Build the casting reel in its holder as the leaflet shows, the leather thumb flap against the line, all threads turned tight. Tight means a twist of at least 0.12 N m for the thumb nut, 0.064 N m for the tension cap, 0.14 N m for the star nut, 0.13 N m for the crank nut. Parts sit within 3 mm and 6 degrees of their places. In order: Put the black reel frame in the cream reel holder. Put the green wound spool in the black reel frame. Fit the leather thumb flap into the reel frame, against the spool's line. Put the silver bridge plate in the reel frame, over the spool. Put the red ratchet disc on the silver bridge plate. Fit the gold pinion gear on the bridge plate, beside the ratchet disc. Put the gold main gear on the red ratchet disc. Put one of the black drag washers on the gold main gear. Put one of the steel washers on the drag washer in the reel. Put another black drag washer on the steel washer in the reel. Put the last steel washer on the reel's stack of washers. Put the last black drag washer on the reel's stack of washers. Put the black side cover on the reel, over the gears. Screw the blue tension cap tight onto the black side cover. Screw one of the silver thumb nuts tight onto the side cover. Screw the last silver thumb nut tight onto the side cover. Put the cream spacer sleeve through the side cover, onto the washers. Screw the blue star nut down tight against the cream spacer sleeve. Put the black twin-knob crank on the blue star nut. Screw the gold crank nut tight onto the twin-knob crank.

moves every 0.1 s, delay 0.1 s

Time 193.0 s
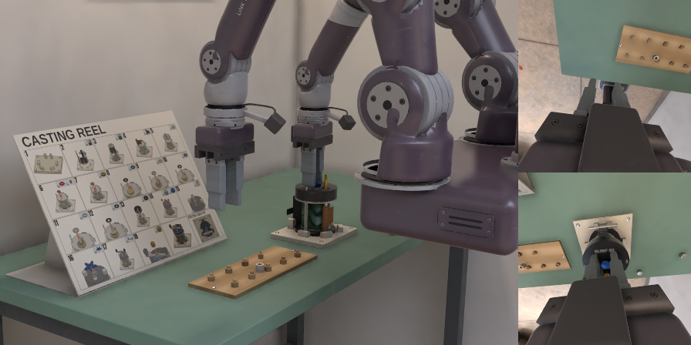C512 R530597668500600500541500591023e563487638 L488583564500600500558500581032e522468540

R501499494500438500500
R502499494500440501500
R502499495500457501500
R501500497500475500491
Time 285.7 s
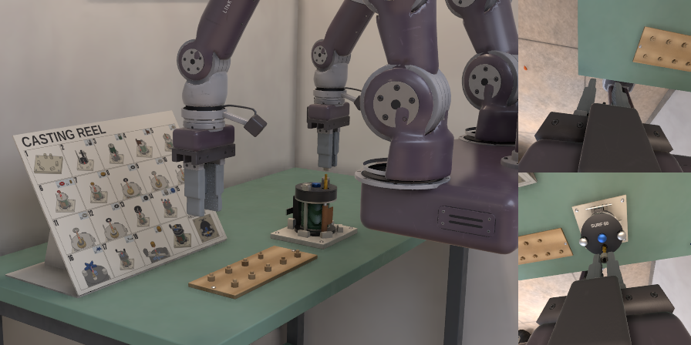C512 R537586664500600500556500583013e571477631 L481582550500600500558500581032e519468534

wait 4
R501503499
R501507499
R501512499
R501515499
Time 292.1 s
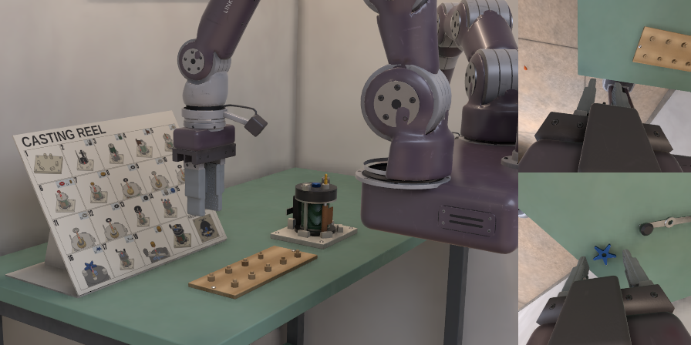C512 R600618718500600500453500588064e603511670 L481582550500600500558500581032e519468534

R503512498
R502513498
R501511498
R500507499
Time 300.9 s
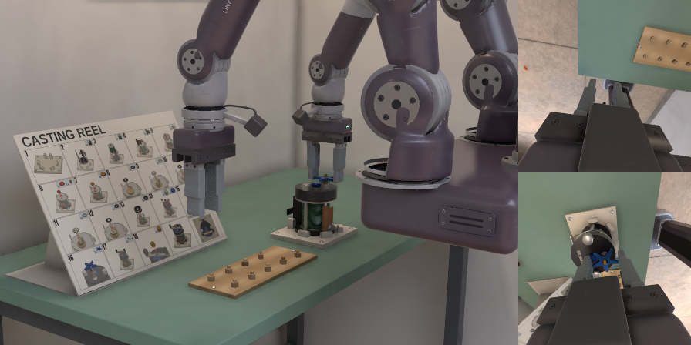C512 R537593664500600500578500438049e568482634 L481582550500600500558500581032e519468534

R500500499501559500500
R500500499500559500500
R500500499500560500500
R500500499500556500500
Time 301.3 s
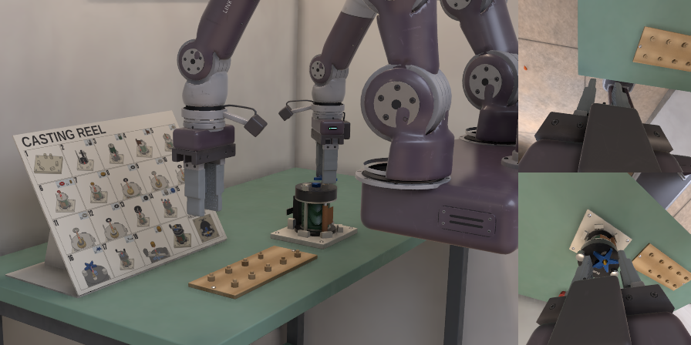C512 R537593664500600500505500400049e568482634 L481582550500600500558500581032e519468534

R500500499500541500500
R500500499500525500500
R500500499500511500500
hold
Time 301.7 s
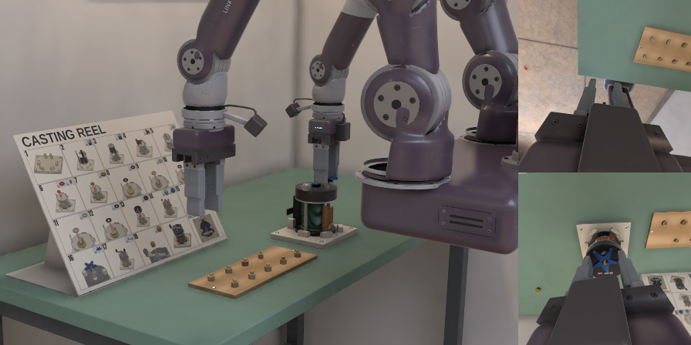C512 R537593664500600500454500411049e568482634 L481582550500600500558500581032e519468534

R500500499500500500500
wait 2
R500500499500500500510
R500500499500500500509
hold
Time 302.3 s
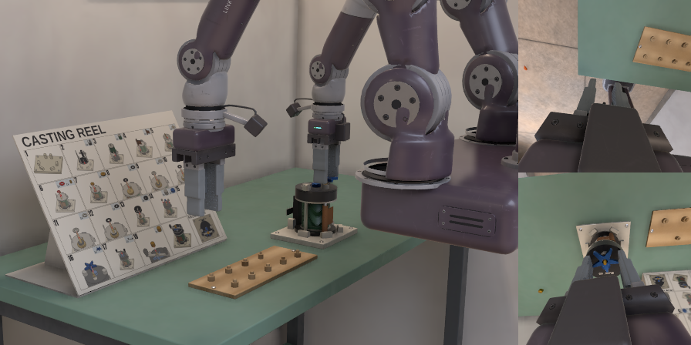C512 R537593664500600500453500412054e568482634 L481582550500600500558500581032e519468534

hold
R501499499500496500500
R501499500500476500500
R501499500500454500500
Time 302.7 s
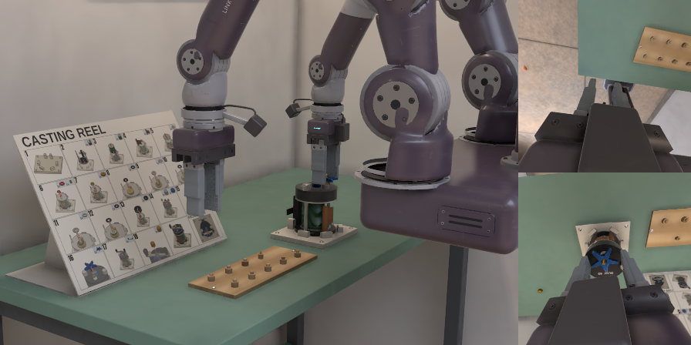C512 R536594664500600500454500411058e568482634 L481582550500600500558500581032e519468534

R501499500500443501500
R501499499499441501500
R501499499499441500500
R501499499500441500500
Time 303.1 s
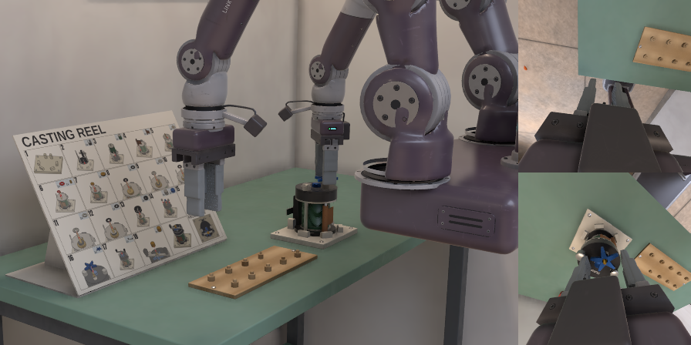C512 R536594664500600500526500403058e568482634 L481582550500600500558500581032e519468534

R501499499500441501500
R501499500500441501500
R501499500500441500500
R500499500500442500500
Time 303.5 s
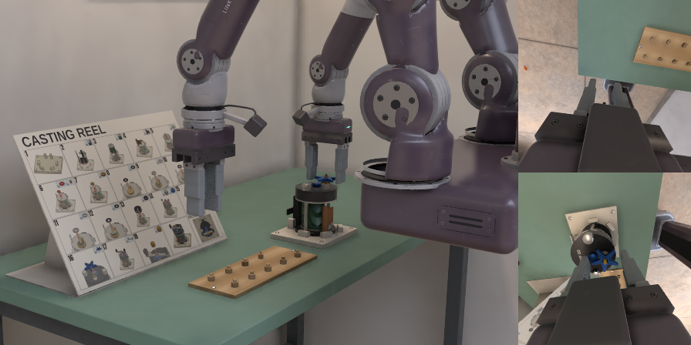C512 R537594664500600500590500457058e568482634 L481582550500600500558500581032e519468534

R500500499499442500500
R501500499499441500500
R501499499500441501500
R501499499500440501500
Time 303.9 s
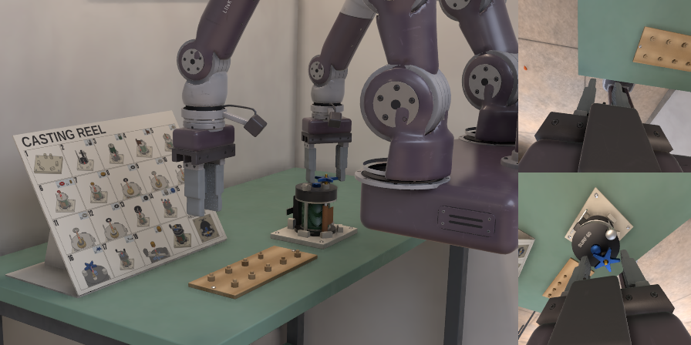C512 R536594664500600500592500539058e568482634 L481582550500600500558500581032e519468534

R501499499500441500500
R501499500500441500500
R501499500500441500500
R501499500500441500500
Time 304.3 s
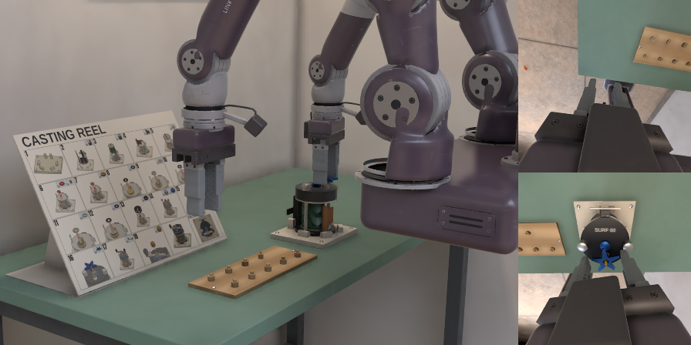C512 R536594664500600500531500595058e568482634 L481582550500600500558500581032e519468534

R501499499500441501500
R501499499500441501500
R501499499500441500500
R500499500500441500500
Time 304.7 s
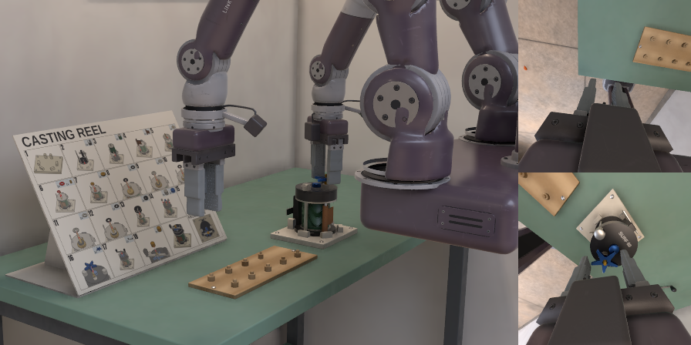C512 R537594664500600500449500586058e568482634 L481582550500600500558500581032e519468534

R500499500500441500500
R501499499500441501500
R501499499499441501500
R501499499500444500500
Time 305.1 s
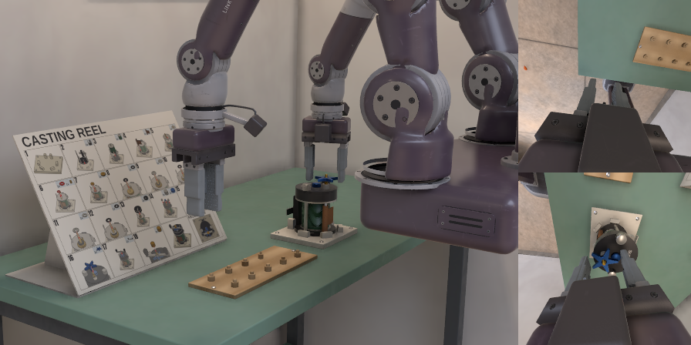C512 R536593664500600500402500518058e568482634 L481582550500600500558500581032e519468534

R501499500500459500500
R501500499500476500496
R501500499500489500500
R501499499500496500496
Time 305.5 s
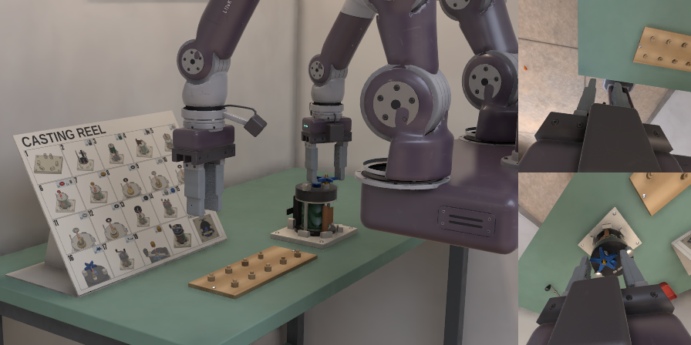C512 R536593664500600500409500458054e568482634 L481582550500600500558500581032e519468534

hold
R500499500500501501496
hold
R500499499500500500496
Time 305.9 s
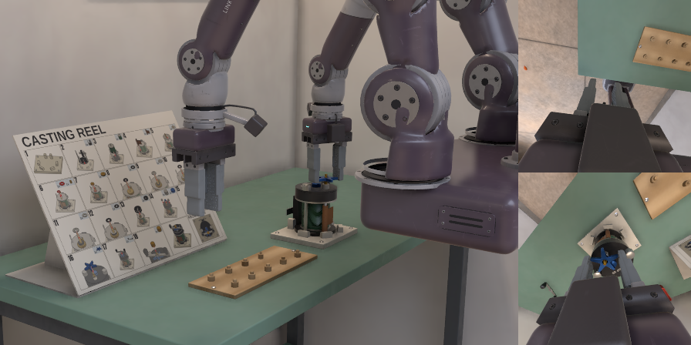C512 R537594664500600500411500455049e568482634 L481582550500600500558500581032e519468534

R500499499500500500500
hold
hold
R500499499500524500500
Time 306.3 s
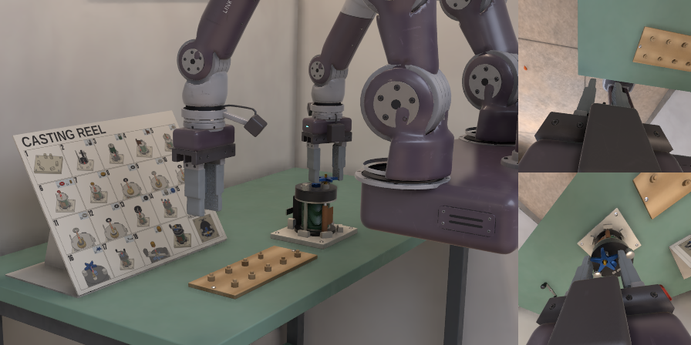C512 R537594664500600500411500455049e568482634 L481582550500600500558500581032e519468534

R500499499500548500500
R500499499501559500500
R500499500501559500500
R500499500500559500500
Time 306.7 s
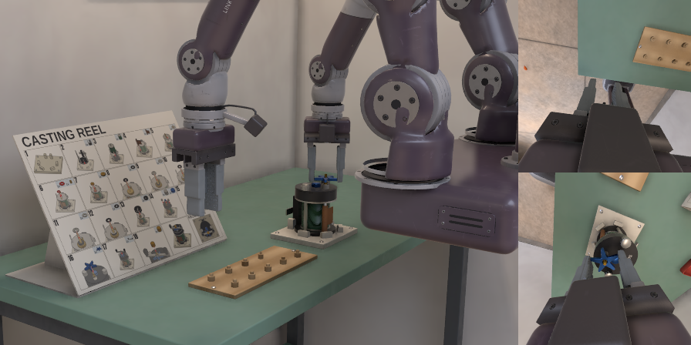C512 R536594664500600500402500518049e568482634 L481582550500600500558500581032e519468534

R500499499500559500500
R500499499500558499500
R501499499500559499500
R501499499500559500500
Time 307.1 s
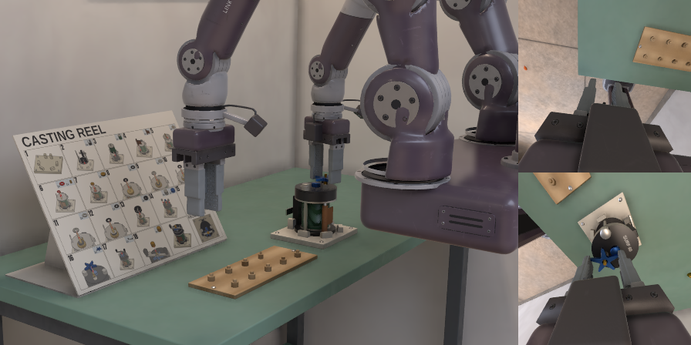C512 R536594664500600500449500586049e568482634 L481582550500600500558500581032e519468534

R501499499500559500500
R501499499500559500500
R501499499500559500500
R500499499500559500500
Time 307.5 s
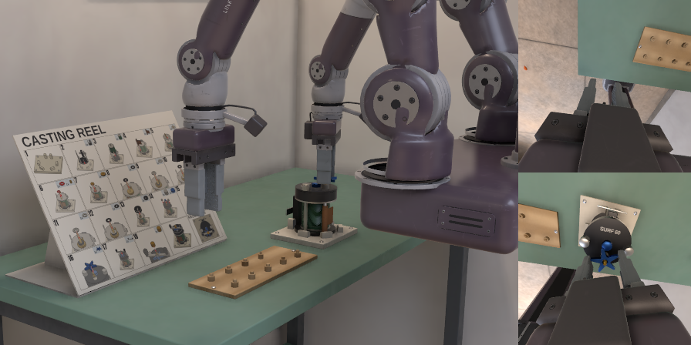C512 R536594664500600501531500595049e568482634 L481582550500600500558500581032e519468534

R500499499500559500500
R501499499500559500500
R501499499500559500500
R501499499500559500500
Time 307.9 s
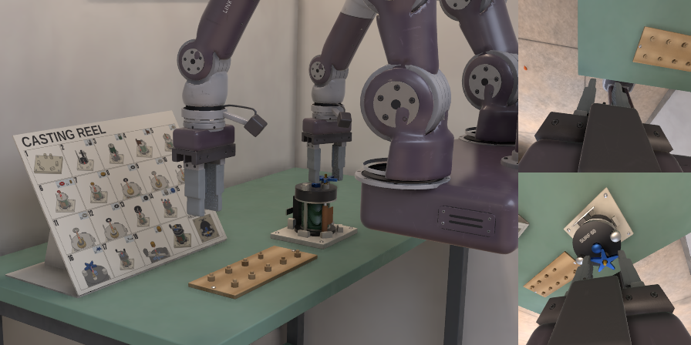C512 R537594664500600500592500539049e568482634 L481582550500600500558500581032e519468534

R500499499500559500500
R501499499500559500500
R501499499500559499500
R501499499500559499500
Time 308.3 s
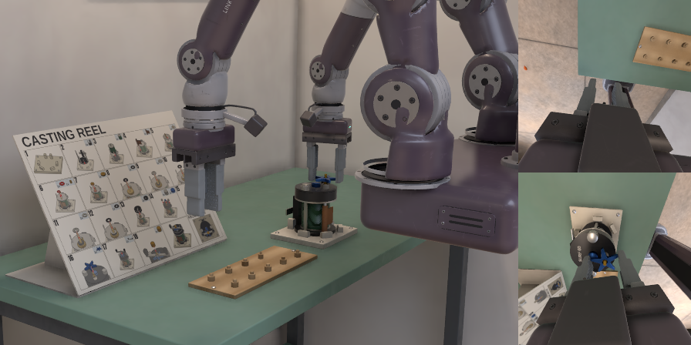C512 R537594664500600500590501456049e568482634 L481582550500600500558500581032e519468534

R500499499500560499500
R500500499500559500500
R501500499500558500500
R501500499500558500500
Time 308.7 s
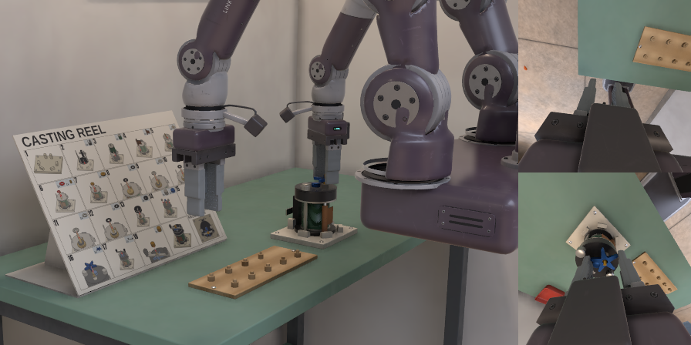C512 R537594664500600500526500403049e568482634 L481582550500600500558500581032e519468534

R500499499500556500500
R500499499500543500500
R500499499500525500510
R500499499500511500509
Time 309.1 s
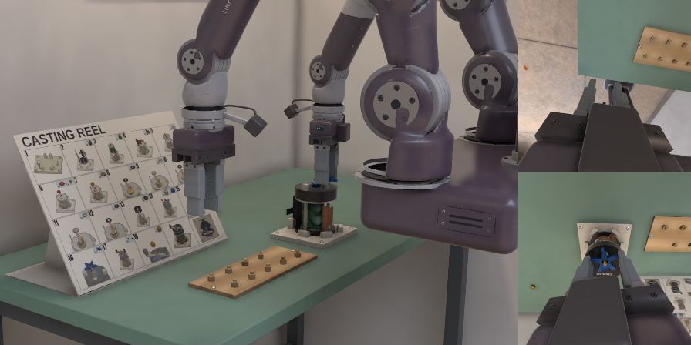C512 R537594664500600500458500409049e568482634 L481582550500600500558500581032e519468534

hold
hold
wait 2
R501499499500476500500
R501499500500452500500
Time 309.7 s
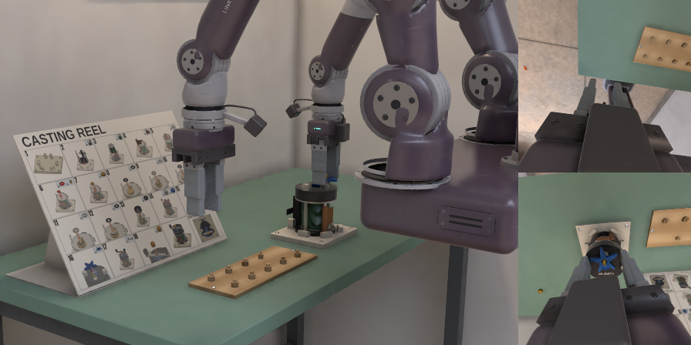C512 R536594664500600500453500412058e568482634 L481582550500600500558500581032e519468534

R501499500499441500500
R501499500499441501500
R501499499500441501500
R501499499500441501500
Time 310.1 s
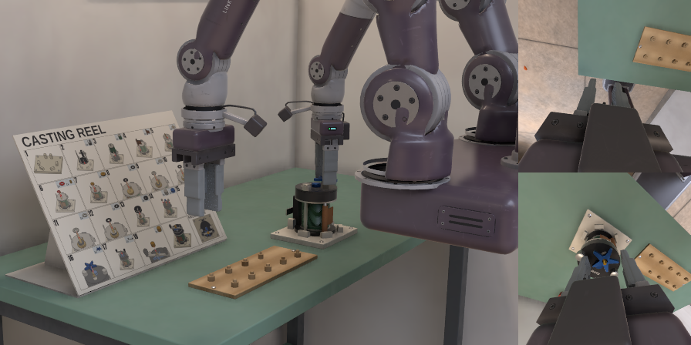C512 R536594664500600500526500403058e568482634 L481582550500600500558500581032e519468534

R501499499500441500500
R501499500500441500500
R500500499500441500500
R500499499499441500500
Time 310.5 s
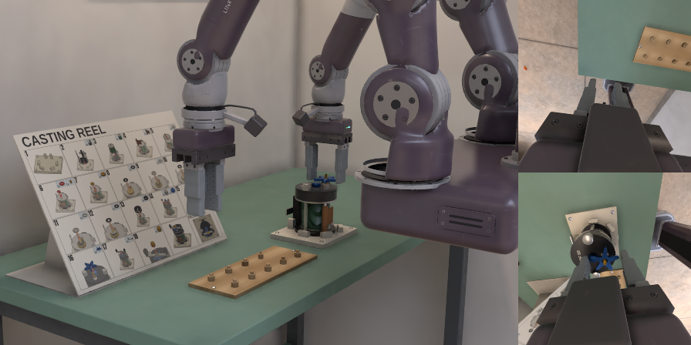C512 R537594664500600500590500456058e568482634 L481582550500600500558500581032e519468534

R501499499499441500500
R501499500500441501500
R501499500500441501500
R501499500500441500500
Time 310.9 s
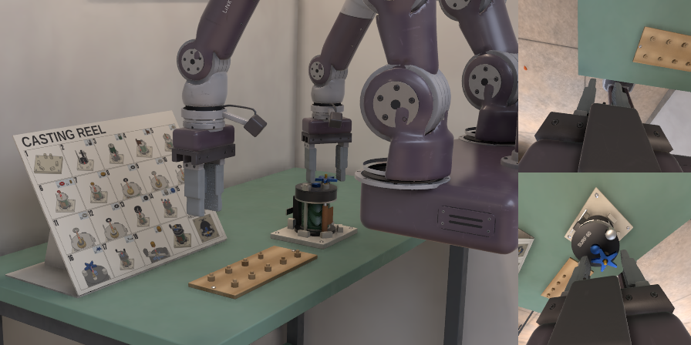C512 R536594664500600500592500540058e568482634 L481582550500600500558500581032e519468534

R501499499500441500500
R501499499500441500500
R501499499500441500500
R501499500499441500500
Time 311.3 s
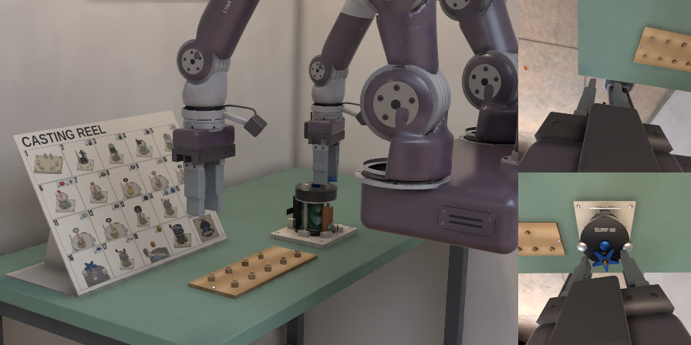C512 R537594664500600500530500595058e568482634 L481582550500600500558500581032e519468534

R501499500499441500500
R501499500500440501500
R501499499500440501500
R501499499500441501500
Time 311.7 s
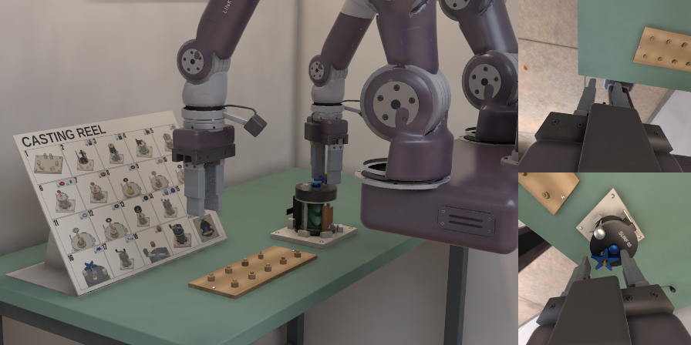C512 R537594664500600500448500585058e568482634 L481582550500600500558500581032e519468534

R501499499500441500500
R501499500500441500500
R500499500500441501500
R501500499500445501500
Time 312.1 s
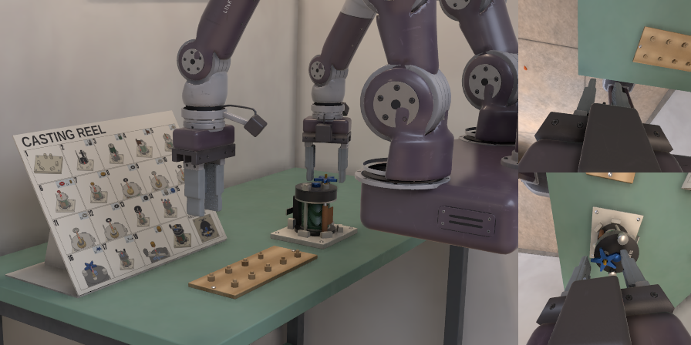C512 R537594664500600500401500516058e568482634 L481582550500600500558500581032e519468534

R501500499500458500500
R501499499500475500496
R501499500500489500500
R501499499
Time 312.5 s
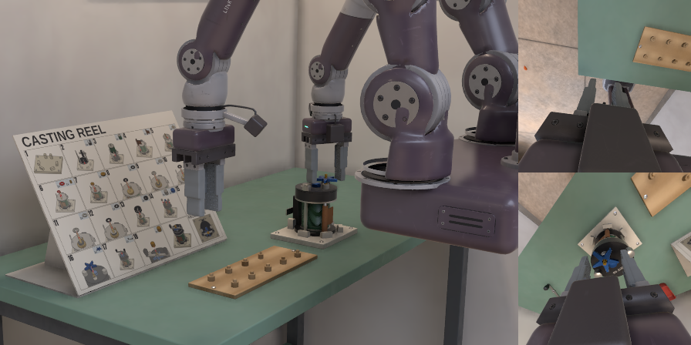C512 R537594664500600500410500456058e568482634 L481582550500600500558500581032e519468534

R501499499500500500496
hold
R500499500500500500496
hold
R500499500500500501496
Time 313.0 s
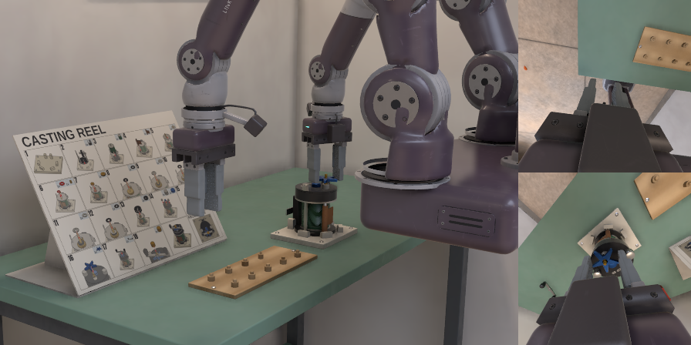C512 R537594664500600500411500454049e568482634 L481582550500600500558500581032e519468534

hold
hold
R500499499500524500500
R500499499500548500500
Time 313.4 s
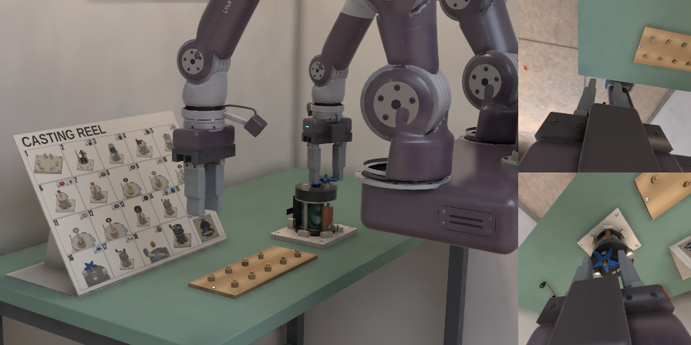C512 R537594664500600500411500454049e568482634 L481582550500600500558500581032e519468534

R501499499500559500500
R501499500500558500500
R501499500501558500500
R501499499501560499500
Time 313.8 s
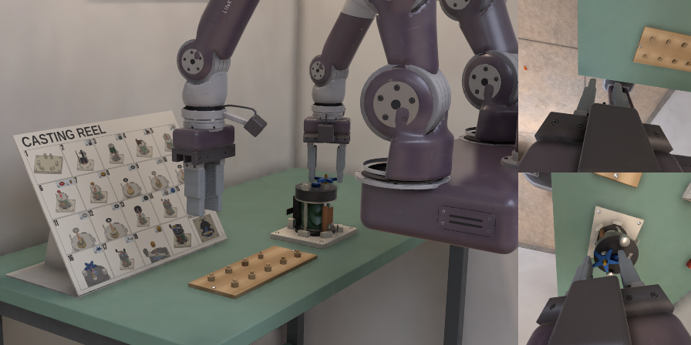C512 R537594664500600500404500527049e568482634 L481582550500600500558500581032e519468534

R500499499500559499500
R500499499500559500500
R501499499500560500500
R501499499500559500500
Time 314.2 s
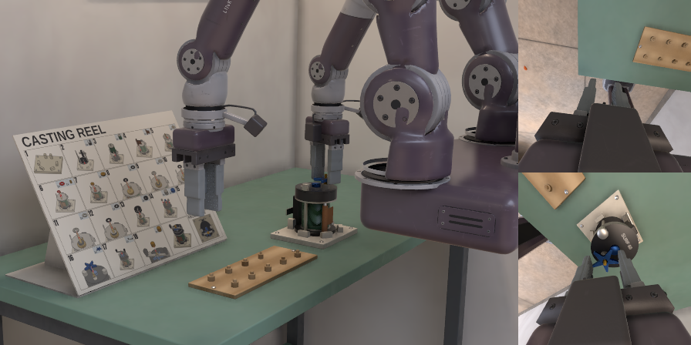C512 R537594664500600500458500591049e568482634 L481582550500600500558500581032e519468534

R501499499500559500500
R501499499500559499500
R501499499500559499500
R501499499500559500500
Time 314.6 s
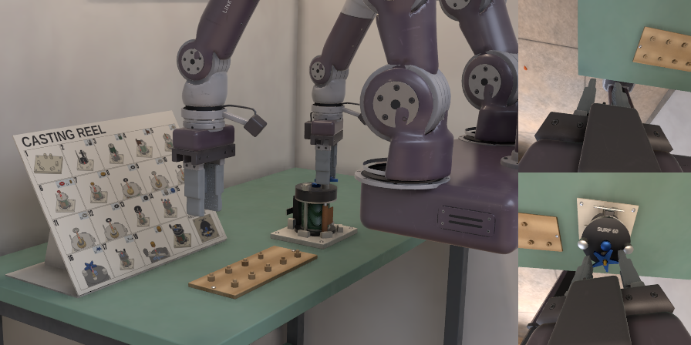C512 R537594664500600500540500592049e568482634 L481582550500600500558500581032e519468534

R501499499500560500500
R501499500500559500500
R501499499500559499500
R500499499501559499500
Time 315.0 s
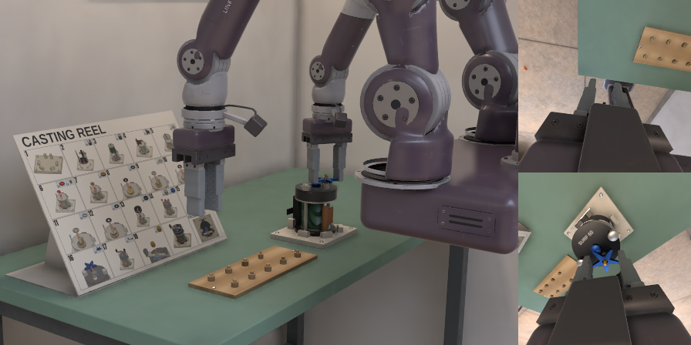C512 R537594664500600500596500529049e568482634 L481582550500600500558500581032e519468534

R501499499501560499500
R501499499500559500500
R501499499500559500500
R501499499500559499500
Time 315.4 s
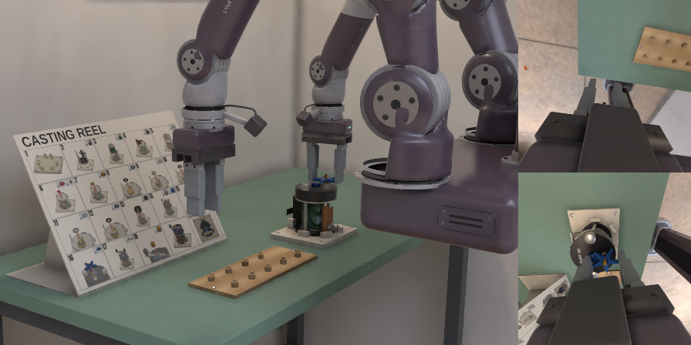C512 R537594664500600500585501447049e568482634 L481582550500600500558500581032e519468534

R501499499500559499500
R500499499500559500500
R500499499500559500500
R500499499500556500500
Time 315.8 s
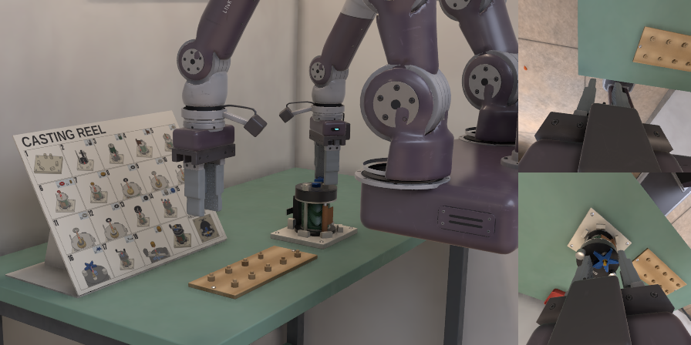C512 R537594664500600500515500401049e568482634 L481582550500600500558500581032e519468534

R500499499500542500500
R500499500500524500510
R500499500500511500509
R501499499
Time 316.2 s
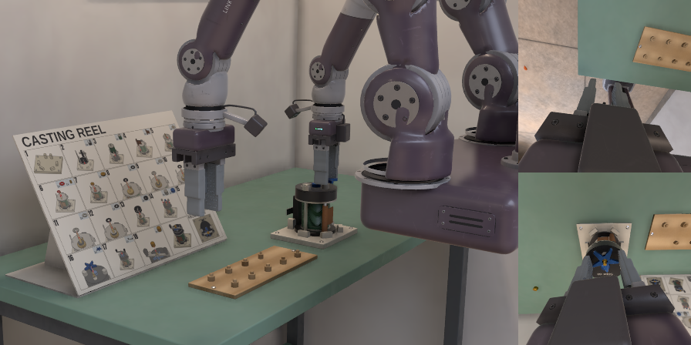C512 R537594664500600500456500410058e568482634 L481582550500600500558500581032e519468534

hold
hold
hold
R501500499500476500500
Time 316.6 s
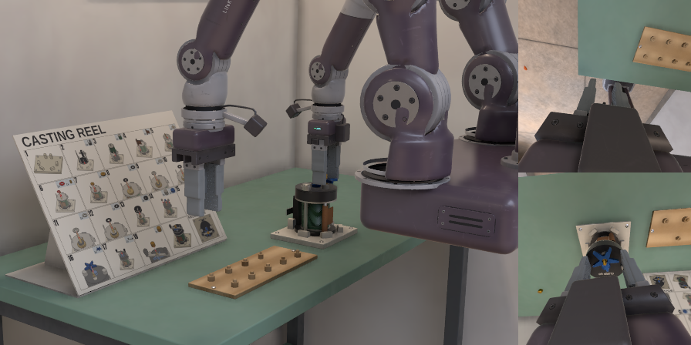C512 R537594664500600500453500412058e568482634 L481582550500600500558500581032e519468534

R501500499500452500500
R501499499500442501500
R501499500499441501500
R501499500499441500500
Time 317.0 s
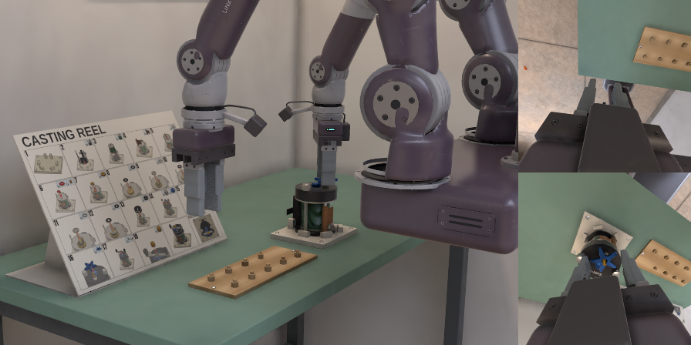C512 R537594664500600500516500401058e568482634 L481582550500600500558500581032e519468534

R501499500500440500500
R501499499500440501500
R501499499500441501500
R501499499500441500500
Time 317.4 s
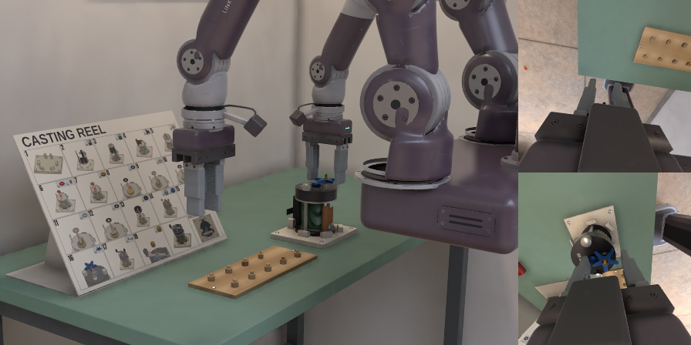C512 R537594664500600500585500448058e568482634 L481582550500600500558500581032e519468534

R501499499500441500500
R500499499499441500500
R500499500499441500500
R501499500500440501500
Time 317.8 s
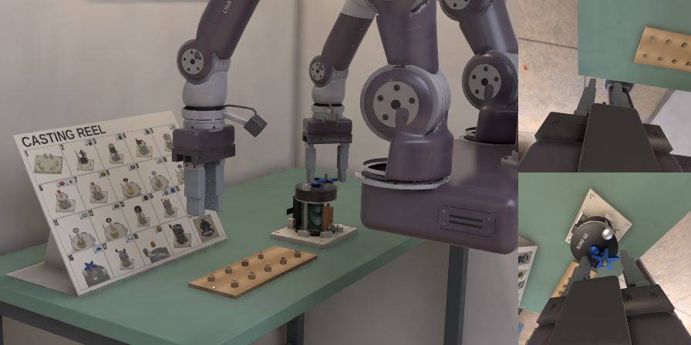C512 R537594664500600500595500530058e568482634 L481582550500600500558500581032e519468534

R501499499500441501500
R501499499500441500500
R501499499500441500500
R501499499500441500500
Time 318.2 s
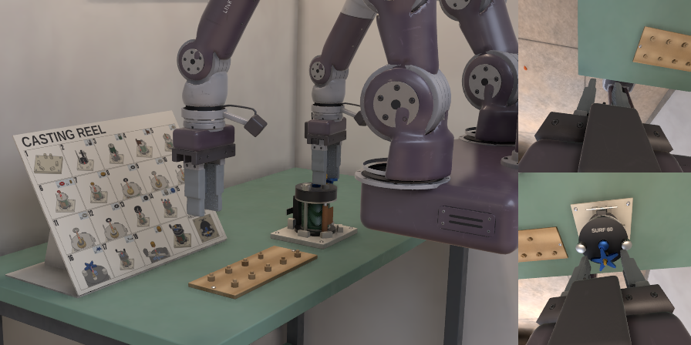C512 R537594664500600500539500592058e568482634 L481582550500600500558500581032e519468534

R501499499500441501500
R501499500500440501500
R501499500500440500500
R501499500500440500500
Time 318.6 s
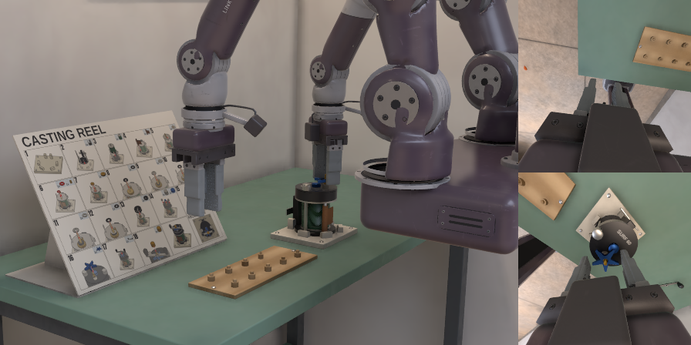C512 R537594664500600500456500590058e568482634 L481582550500600500558500581032e519468534

R501499499500441500500
R501499499500441501500
R501499499500441501500
R501499499500440500500
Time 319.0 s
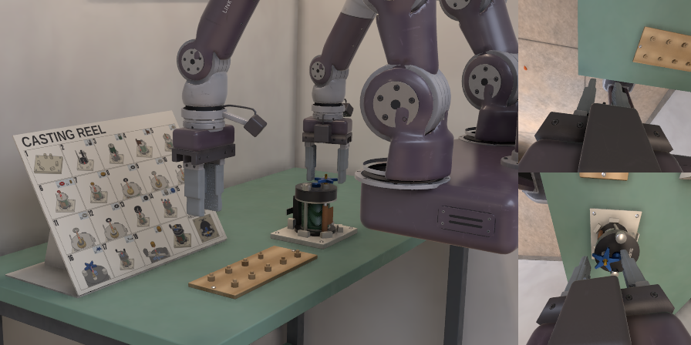C512 R537594664500600500403500525058e568482634 L481582550500600500558500581032e519468534

R501499499500443500500
R500499499500458500500
R501500500500475500496
R501500500500489500500
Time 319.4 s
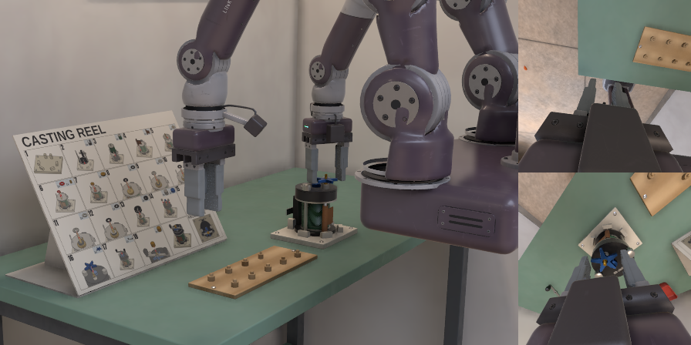C512 R537594664500600500410500457057e568482634 L481582550500600500558500581032e519468534

R501499500500497501496
hold
R501499499500500500496
hold
